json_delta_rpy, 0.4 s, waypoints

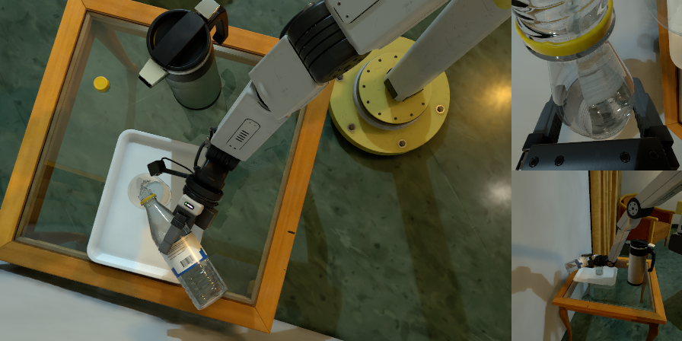R 682 115 619, 83 50 -25, -25 -7 -97, 62. Camera 545 161 1543, -6 -10 -99, -88 47 0

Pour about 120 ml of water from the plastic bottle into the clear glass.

{"arm": {"position": {"x": 0.0, "y": 0.1, "z": 0.6}, "rotation": {"roll": 0.2, "pitch": 0.0, "yaw": 0.0}, "grip": 0.76}}
